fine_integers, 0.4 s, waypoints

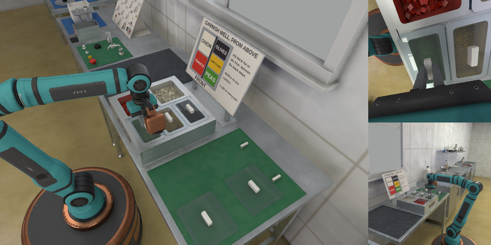R 428 30 142, 0 0 -100, 95 30 0, 15. Base. Camera 430 -716 887, 15 68 -72, 98 -22 0
42836,3027,14211,-18557,-25340,37,1507,0,0,0

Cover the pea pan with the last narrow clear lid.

42746,3117,13456,-18557,-25334,1,0,-4,27,1
